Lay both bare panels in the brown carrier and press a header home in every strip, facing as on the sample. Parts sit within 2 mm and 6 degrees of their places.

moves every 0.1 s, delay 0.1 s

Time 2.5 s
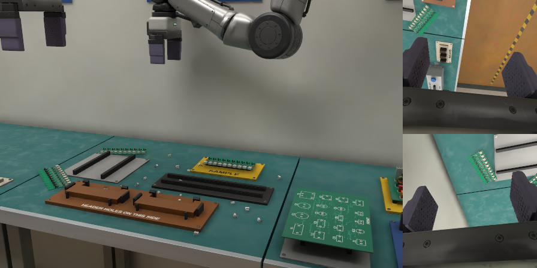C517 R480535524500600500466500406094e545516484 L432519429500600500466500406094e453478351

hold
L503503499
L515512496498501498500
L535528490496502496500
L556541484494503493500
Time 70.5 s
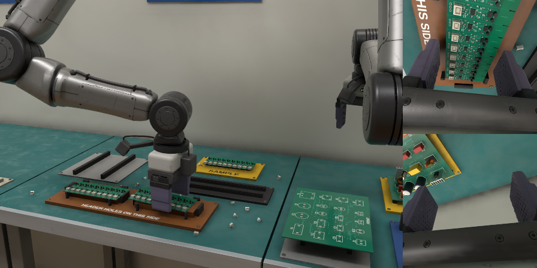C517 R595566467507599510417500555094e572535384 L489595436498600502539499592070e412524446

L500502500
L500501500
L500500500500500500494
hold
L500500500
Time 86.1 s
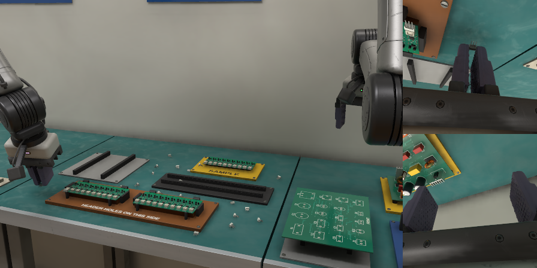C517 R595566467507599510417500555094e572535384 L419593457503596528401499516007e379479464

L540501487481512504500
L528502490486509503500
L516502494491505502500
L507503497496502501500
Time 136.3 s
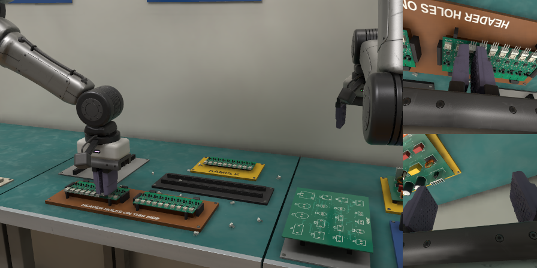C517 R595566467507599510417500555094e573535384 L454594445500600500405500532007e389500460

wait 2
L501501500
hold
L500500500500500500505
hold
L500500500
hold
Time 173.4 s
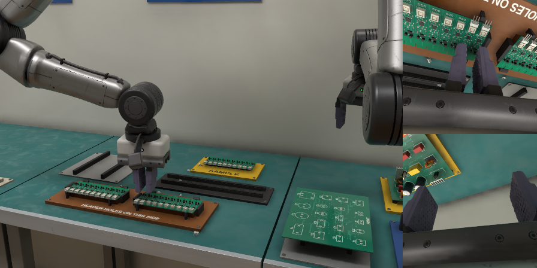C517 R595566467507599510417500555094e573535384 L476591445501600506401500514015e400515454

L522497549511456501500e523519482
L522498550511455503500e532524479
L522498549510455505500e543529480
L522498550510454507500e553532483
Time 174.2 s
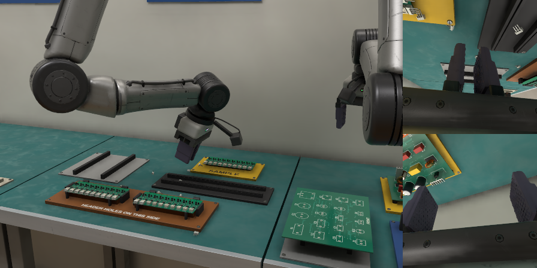C517 R595566467508599510417501555094e572535384 L494590487464592513465500406015e435536443

L512508527502476506500
L506510514501487504500
L501510505
L500507501
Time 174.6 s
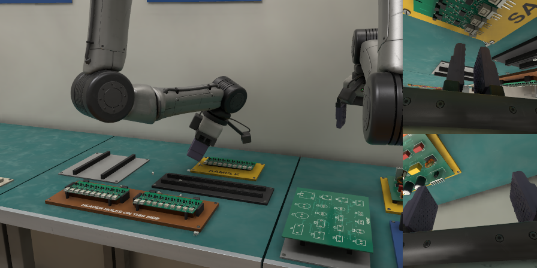C517 R595565467508599510417500555094e572535384 L499593497454589502495500400015e454542447

hold
hold
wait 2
L500503500
L501505500
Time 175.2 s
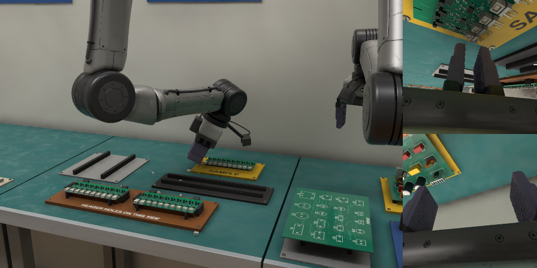C517 R595566467507599510417500555094e572535384 L499594497454589502495500400015e455543447

L501505500
L500503500500499499500
L500502500
hold
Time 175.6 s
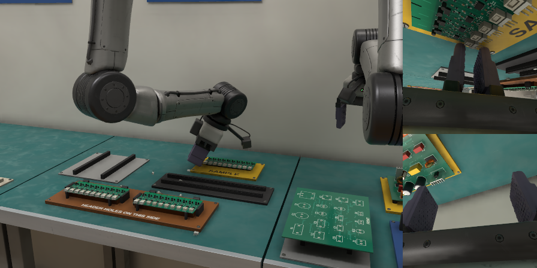C517 R595566467507599510417500555094e572535384 L499596497454589502495500400015e455543447

hold
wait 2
L499499500
L499499500500500500497
hold
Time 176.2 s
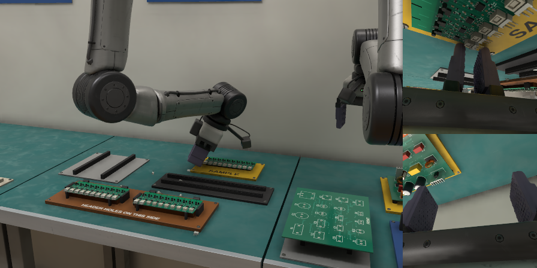C517 R595566467507599510417500555094e572535384 L499596497455589502496500400015e455543447

hold
hold
hold
L500500499500500500497
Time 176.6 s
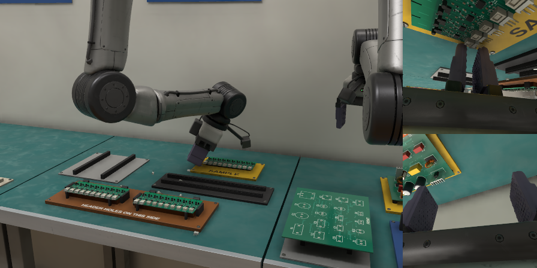C517 R595566467507599510417500555094e572535384 L499596497455589502496500400012e455543447

hold
L500500500500500500497
hold
hold
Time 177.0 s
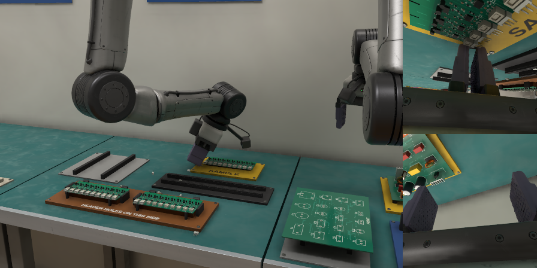C517 R595566467507599510417500555094e572535384 L499596497455589502496500400007e455543447

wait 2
L500497500
L500493499500501500500
L499488496500504499500
L497485490499509498500
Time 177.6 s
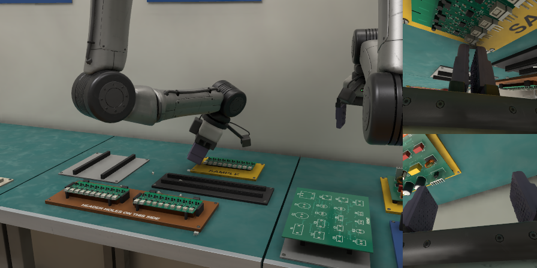C517 R595566467507599510417500555094e572535384 L499595497455589502496500400007e455542447

L492486478499520496500e464491492
L487489465498532493500e445484491
L483494456496540491500e437477493
L483499453494543491500e437473499
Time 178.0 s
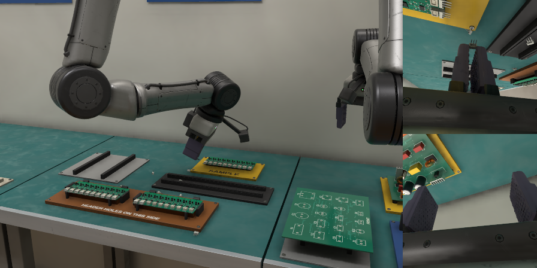C517 R595565467507599510417500555094e573535384 L496589488463592513467500406007e441539444

L484502452493545491500e441471507
L484502452491545492500e449472513
L483502452490544494500e458474517
L484502452490544496500e467478519
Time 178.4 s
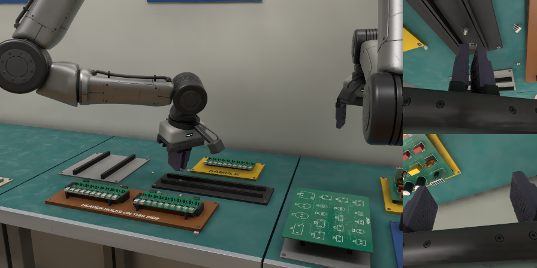C517 R595566467507599510417500555094e573535384 L489589467487597520415500447007e415527445

L484503452489545498500e476483520
L485504454489543500500e484488518
L487505462491536501500e492494513
L490506472493527501500
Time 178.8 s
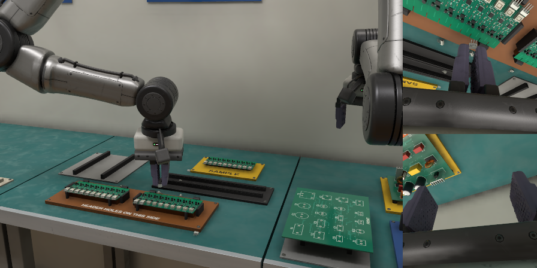C517 R595566467507599510417500555094e573535384 L482589448500600509400500502007e404519453

L494508484495516501500
L497508492498508501500
L500507497499503500500
L501505499
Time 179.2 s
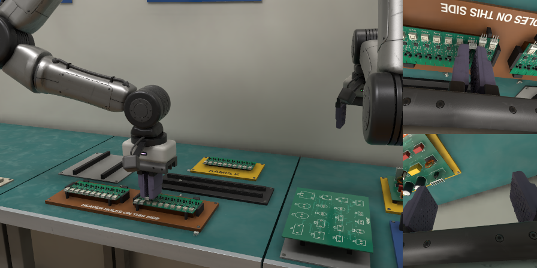C517 R595566467507599510417500555094e572535384 L478593437500600500407500537007e404518455

L501503501500500500500
L500501501
hold
hold
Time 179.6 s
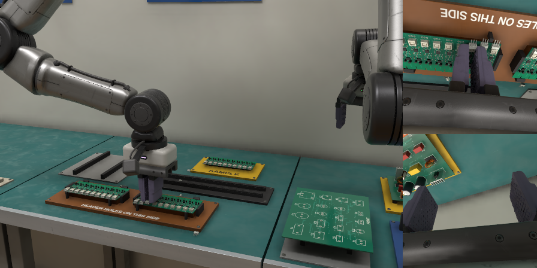C517 R595566467507599510417500555094e572535384 L478594437500600500408500538007e404519455

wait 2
L500501499
hold
L501500500500500500505
hold
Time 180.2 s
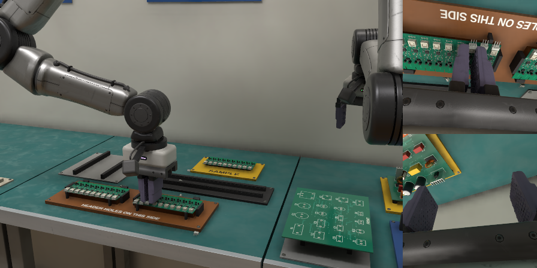C517 R595566467507599510417500555094e572535384 L478594437500600500408500538007e404519455

hold
hold
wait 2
L500499500
L499498500
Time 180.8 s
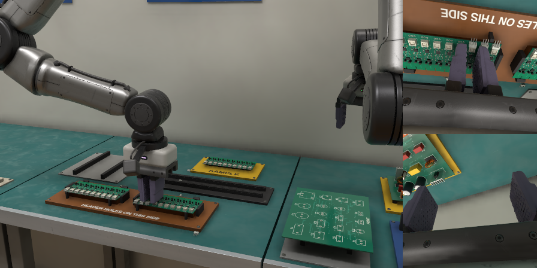C517 R595566467507599510417500555094e572535384 L479594437500600500408500538012e404519455

L495498500500497500500
L491499500500495500500
L493501499500496500500
L497503499
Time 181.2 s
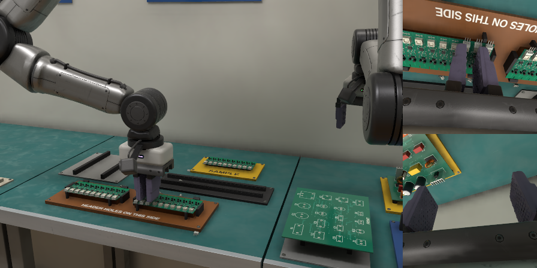C517 R595566467507599510417500555094e573535384 L477593437500600500406500534012e403517455

L500507500
L500509501
L500508501
hold
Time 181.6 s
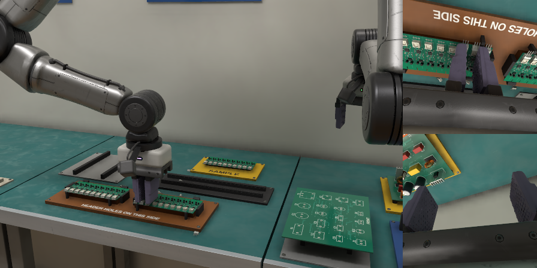C517 R595566467507599510417500555094e572535384 L476594437500600500406500533012e402517455

hold
L500501502
L501494504502501500503
L503490511505503498503
L505490519508506497503e497498510
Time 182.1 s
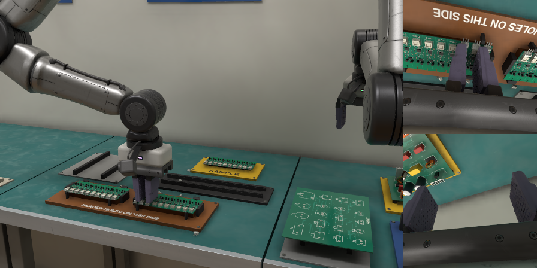C517 R595566467507599510417500555094e573535384 L476594437500600500406500533012e402517455

L509494533513511494503e498499517
L513497544517515491500e497498521
L512503543516514491500
L509509533512511493500
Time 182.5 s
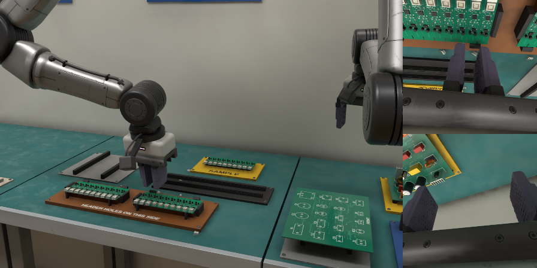C517 R595565467507599510417500555094e572535384 L480591451510598518412500548015e401516461

L505512519507506496500
L502512508503502498500
L501509502
L500506500
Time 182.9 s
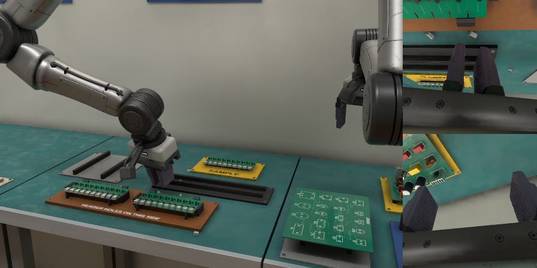C517 R595565467507599510417500555094e572535384 L482594460519594528418500557015e402517465

L500503500
hold
hold
L500502500500501500500
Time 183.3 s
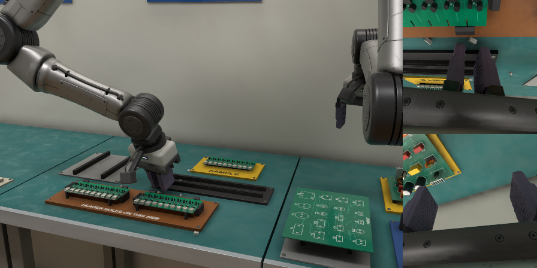C517 R595566467507599510417500555094e572535384 L482597461519594528417500556015e402517465

L500504499
L501505499499501500500
L501504499
hold
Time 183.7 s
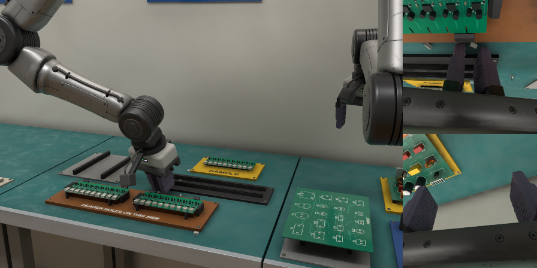C517 R595566467507599510417500555094e572535384 L483598460520594527418500558015e402518465

hold
hold
L499499500
L499499500500500501497
hold
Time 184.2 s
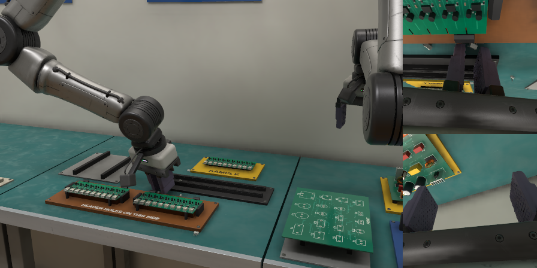C517 R595566467507599510417500555094e572535384 L483598460520594527418501558015e402518465

hold
L500500500500500500497
hold
L500500500500500500497
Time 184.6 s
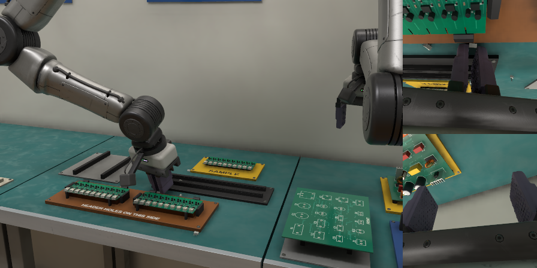C517 R595566467507599510417500555094e572535384 L482598460519594527418500558008e403518465

hold
hold
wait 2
L500498500
L499495501500501499500
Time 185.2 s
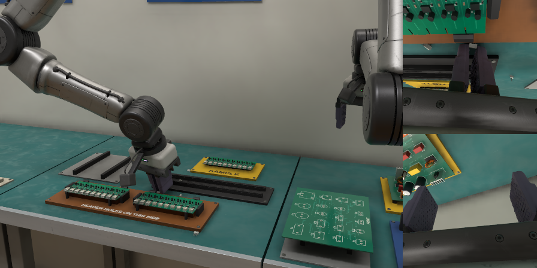C517 R595566467507599510417500555094e572535384 L482598460519594527418500558007e403518465

L498493503500503500500
L495491507500507500500
L490492516500514500500
L485494524500521500500
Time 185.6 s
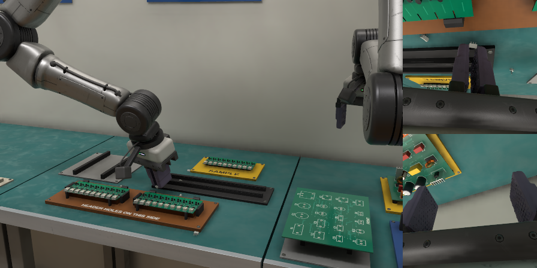C517 R595566467507599510417500555094e572535384 L481595462522594525423500564007e401516467

L482498529501526499500e487476540
L483502529501526499500
L487507522500519500500
L493509512499511500500
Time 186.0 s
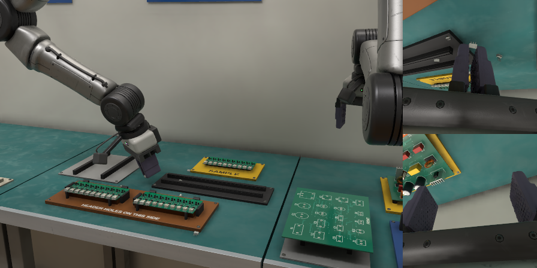C517 R595566467507599510417500555094e572535384 L474595474530594517451500587007e395506482

L497508504500505500500
L499506501
hold
L500502500500500500500
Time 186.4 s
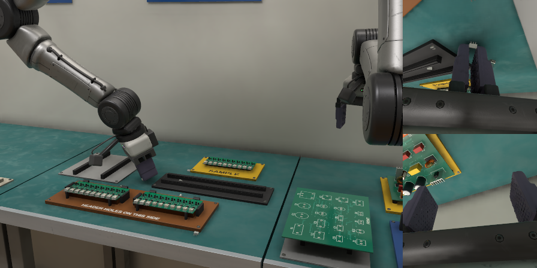C517 R595566467507599510417500555094e573535384 L472598476531594515457500590007e395505486

hold
L500500500500500500515
hold
hold
hold
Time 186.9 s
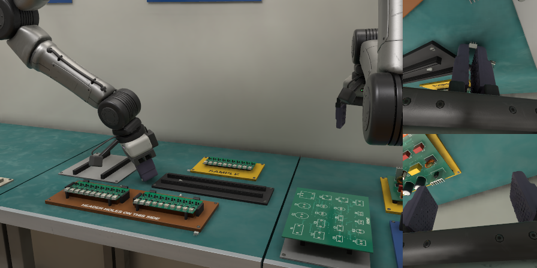C517 R595566467507599510417500555094e572535384 L472598476531594515457500590007e395505486

hold
hold
hold
hold
L500496500
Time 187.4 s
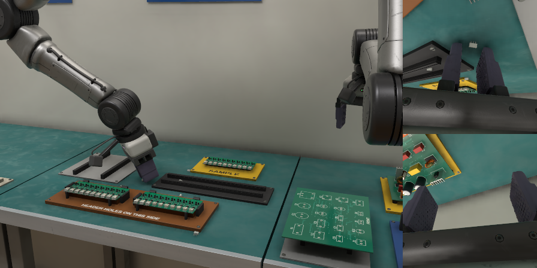C517 R595566467507599510417500555094e572535384 L472598476531594515457500590022e395505486

L500491500500498500497
L499485500500490500500
L499482499500481499500
L498484499501469499500
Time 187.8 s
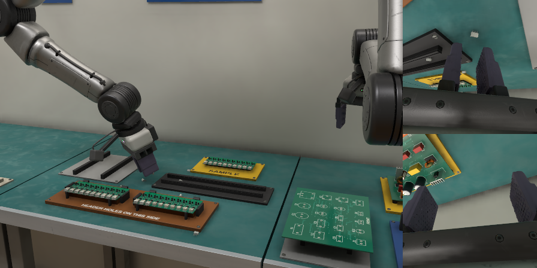C517 R595566467507599510417500555094e572535384 L472593476529594518448500585019e394504485

L497489499501458499497
L497495498501452499500e504514470
L497498498502451499500e509517470
L497499499502451500500
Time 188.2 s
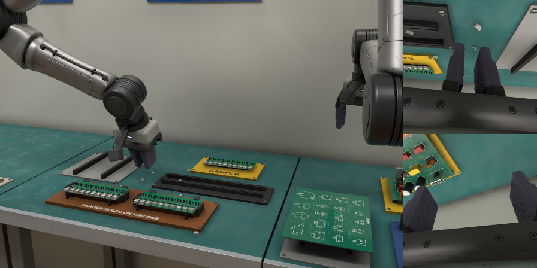C517 R595566467507599510417500555094e573535384 L471589476517593531412500547016e393506474

L496500498502451500500
L496500498502451500500
L496500498502451501497e518518469
L497500498502451501500e520518471
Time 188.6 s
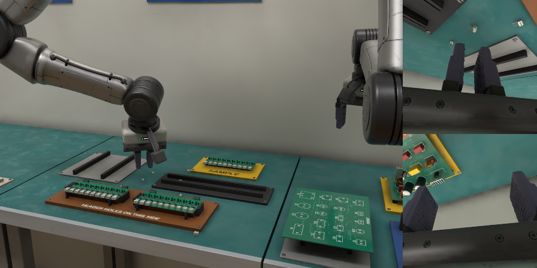C517 R595566467507599510417500555094e572535384 L469589475491592537403500475016e399514459

L497500499501451501500
L496500498501451501500
L496500498501452501500e524513470
L497500498501452502500e527512468
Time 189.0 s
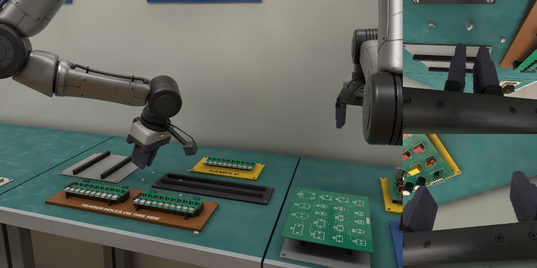C517 R595566467507599510417500555094e572535384 L468589474464591519454500411013e408521446

L498501499501452502500e541512450
L498505499500455501500e557511437
L497509497500460501500e566509442
L497512498500473502500e556506463
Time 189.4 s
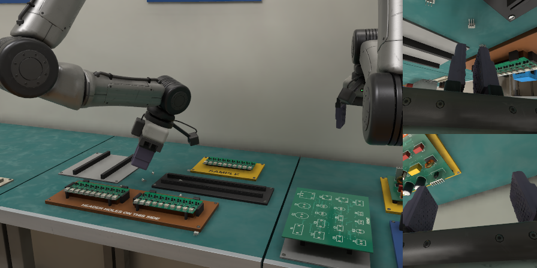C517 R595566467507599510417500555094e572535384 L466591473459591490522499402013e426526426

L498514500500485501500e539504481
L499512501e520502493
L500508501501499500500
hold
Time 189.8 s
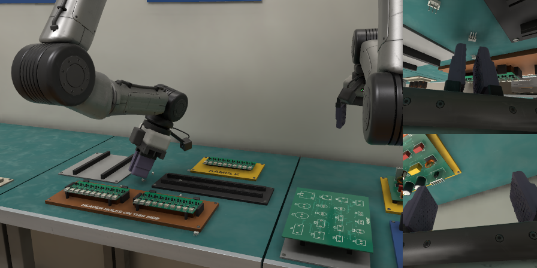C517 R595566467507599510417500555094e572535384 L466596473461590482542500409013e443528415

hold
hold
hold
L500502500
L500505500
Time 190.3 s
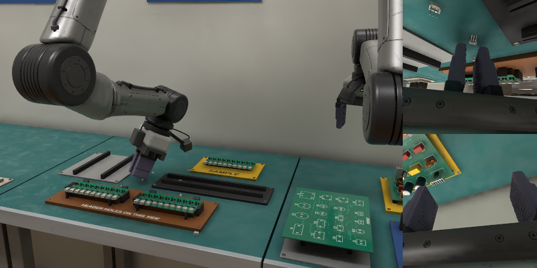C517 R595566467507599510417500555094e572535384 L466596473461590482542500409013e444528415

L500505500499501500500
L500503501
hold
L500501500
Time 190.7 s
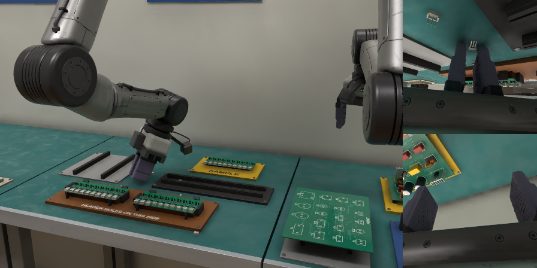C517 R595566467507599510417500555094e572535384 L466598473460590482541499409013e444528416

L500500499500500500497
hold
hold
L500500500500500500497
hold
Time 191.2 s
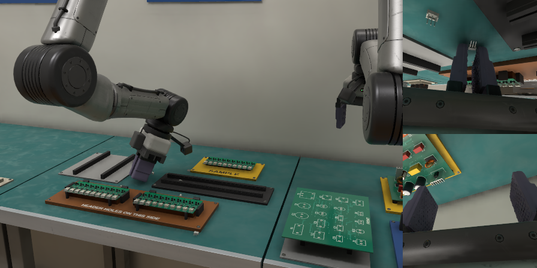C517 R595566467507599510417500555094e572535384 L466598473460590482541499409010e444528416

hold
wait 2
L500497500
L501493500500501500500
L501488498501504499500
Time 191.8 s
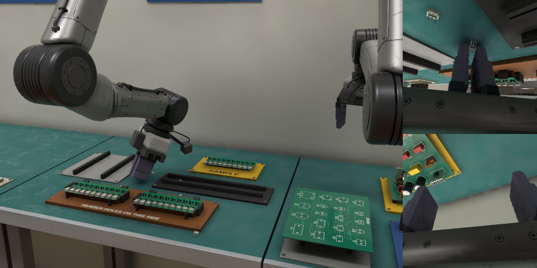C517 R595566467507599510417500555094e572535384 L466597473460590482541499409008e444528416

L502483494501510498500
L504483487501522496500e472485493
L507486481501533494500e460479495
L509491477500540492500e454476500
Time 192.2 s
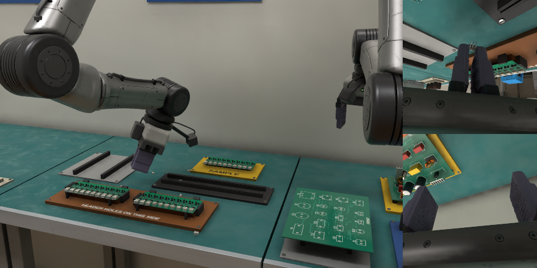C517 R595566467507599510417500555094e572535384 L467591470461592490524500403008e438524413

L510496475499544491500e454477508
L511500475498545492500e456481515
L511501475497545492500e461484521
L511501474495545492500e466488525
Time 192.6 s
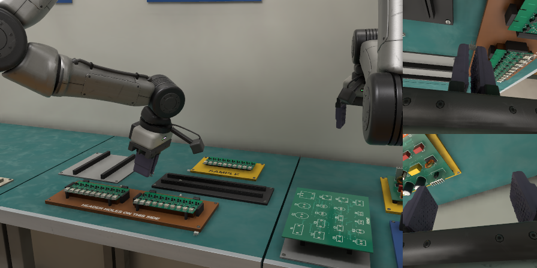C517 R595566467507599510417500555094e573535384 L472589459475596512454500411008e418515416

L510502474493546493500e471492528
L510502475492546495500e478497530
L511502476492545496500e484501530
L511503475491545497500e491505529
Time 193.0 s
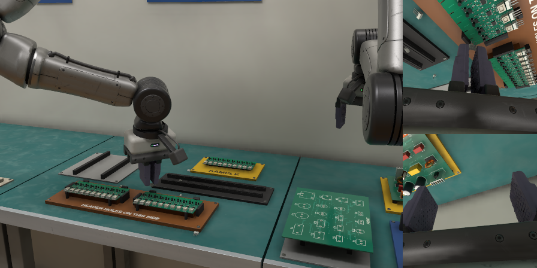C517 R595566467507599510417500555094e572535384 L476589449492599514411499454008e406511427

L510503476491544499500e496509527
L508504480492536500500e501511521
L507506485494527500500e504511515
L505507491496518500500
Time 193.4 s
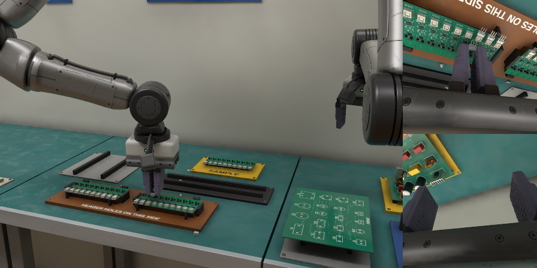C517 R595566467507599510417500555094e572535384 L480591438500600503402500519008e404514438

L502507495498510501500
L501506498
L501505499
hold
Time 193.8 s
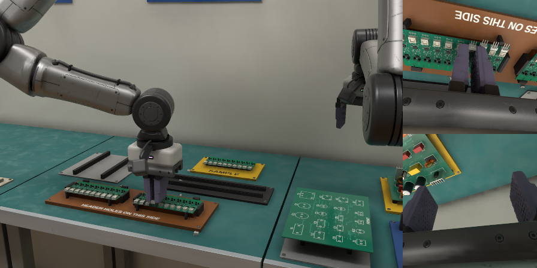C517 R595566467507599510417500555094e573535384 L481593435500600500405500532008e405517440

hold
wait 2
L499501500
hold
hold
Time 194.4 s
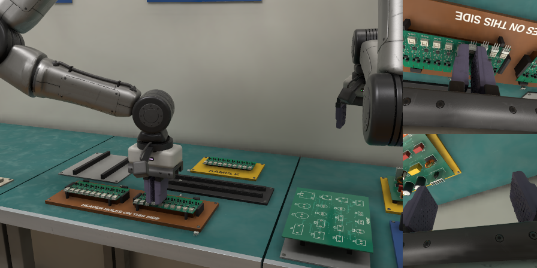C517 R595566467507599510417500555094e573535384 L481594436500600500405500532008e406517440

L500500500500500500505
hold
hold
hold
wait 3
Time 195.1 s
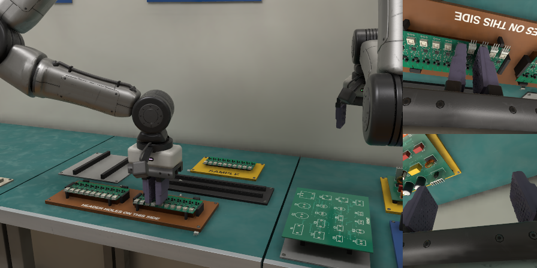C517 R595566467507599510417500555094e573535384 L481594436500600500405500532013e406517440

hold
L500499500
L499498500
L496498501500501500500
L494499501500502500500
L495501501
